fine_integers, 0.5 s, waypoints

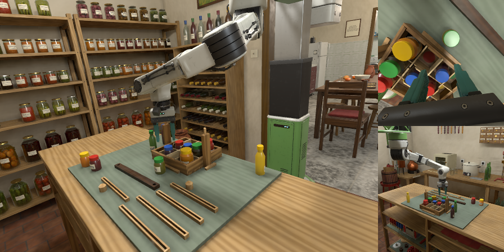R 668 -179 139, 0 -1 -100, 79 -62 1, 53. Base. Camera 1138 504 430, -63 -72 -29, -73 68 -9
66824,-17872,13894,28170,13750,3,5337,0,0,0

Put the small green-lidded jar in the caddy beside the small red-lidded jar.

72732,-15946,11071,30316,8090,-23,5337,8,5,1
